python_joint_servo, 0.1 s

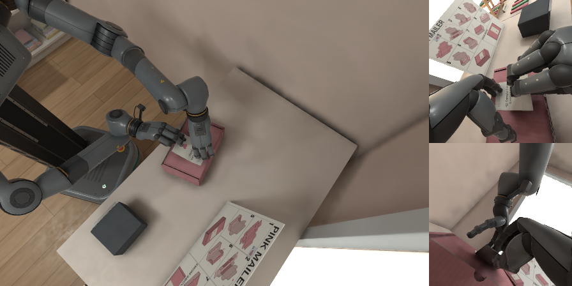R joints 39 19 -77 78 -55 -79 111, 616 29 113, 84 -10 -53, 53 -7 85, 17, tips 16 29 123, 25 63 124, 6 62 125, -13 40 67. L joints 54 17 -35 64 52 -77 -30, 680 51 97, -2 23 -97, -41 89 22, 83, tips 17 3 124, 28 -96 125, 6 -97 125, -17 -96 121. Torso joints 616. Base. Camera 805 -254 878, -9 37 -92, 97 25 1
right.servo_j([0.676, 0.339, -1.346, 1.354, -0.962, -1.383, 1.942])
right.gripper.move(0.017)
right.move_thumb(0.016, 0.029, 0.123)
right.move_index(0.025, 0.063, 0.124)
right.move_middle(0.006, 0.062, 0.125)
right.move_ring(-0.013, 0.040, 0.067)
left.servo_j([0.947, 0.294, -0.605, 1.118, 0.911, -1.345, -0.528])
left.gripper.move(0.083)
left.move_thumb(0.017, 0.003, 0.124)
left.move_index(0.028, -0.096, 0.125)
left.move_middle(0.006, -0.097, 0.125)
left.move_ring(-0.017, -0.096, 0.121)
torso.move(0.616)
base.move(0.000, 0.000, 0.000)

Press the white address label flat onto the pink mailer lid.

right.move_thumb(0.017, 0.029, 0.123)
right.move_index(0.025, 0.063, 0.125)
right.move_middle(0.006, 0.063, 0.125)
right.move_ring(-0.013, 0.040, 0.066)
left.servo_j([0.948, 0.292, -0.605, 1.114, 0.911, -1.343, -0.529])
left.move_thumb(0.017, 0.002, 0.124)
left.move_index(0.028, -0.097, 0.125)
left.move_middle(0.006, -0.098, 0.125)
